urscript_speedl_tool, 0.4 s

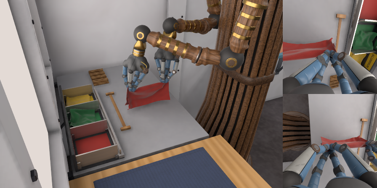R 111 645 1148, -11 95 -30, -93 1 37, 0, tips 0 -12 180, 11 -2 180, 0 8 183, -14 2 180. L -62 648 1074, -21 97 -8, -36 -15 -92, 3, tips 0 9 181, 10 0 184, -3 -13 181, -14 -4 181. Base. Camera 794, -1 54 84, 100 2 0

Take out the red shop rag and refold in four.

speedl(in_tool([-0.062, 0.039, 0.042, 0.06, 0.05, 0.10]), a=5) # right
rq_move(255) # right
set_thumb([0.000, 0.000, 0.000]) # right
set_index([0.000, 0.000, 0.000]) # right
set_middle([0.000, 0.000, 0.000]) # right
set_ring([0.000, 0.000, 0.000]) # right
speedl(in_tool([-0.044, -0.061, 0.060, -0.03, -0.02, 0.09]), a=5) # left
rq_move(255) # left
set_thumb([0.000, 0.003, 0.001]) # left
set_index([0.003, 0.000, 0.001]) # left
set_middle([0.000, -0.003, 0.001]) # left
set_ring([-0.003, 0.000, 0.001]) # left
set_base([0.000, 0.000, 0.000])
